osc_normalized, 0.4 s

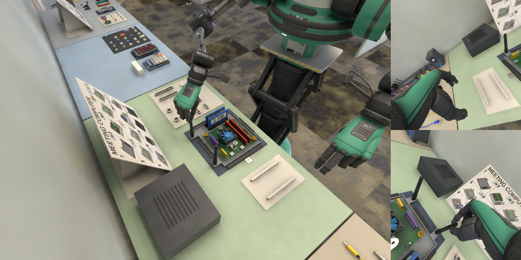R 534 -105 126, 5 -1 -100, 98 21 5, 0, tips 14 35 125, 18 55 126, 6 45 70, -10 41 62, -21 40 56. L 413 329 212, 0 -1 -100, -100 1 0, 68, tips 15 -5 125, 23 -88 126, 6 -89 126, -10 -40 66, -21 -39 59. Base. Camera 846 295 703, -39 -47 -79, -72 69 -5

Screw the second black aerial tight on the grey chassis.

[0.000, 0.000, 0.000, 0.000, 0.000, 0.000, 0.92, -0.009, -0.092, 0.021, -0.023, 0.099, 0.025, 0.000, 0.000, 0.000, 0.000, 0.000, 0.000, 0.000, 0.000, 0.000, 0.000, 0.000, 0.000, 0.000, 0.000, 0.000, -0.42, 0.000, 0.000, 0.000, 0.000, 0.000, 0.000, 0.000, 0.000, 0.000, 0.000, 0.000, 0.000, 0.000, 0.000, 0.000, 0.000, 0.000, 0.000]
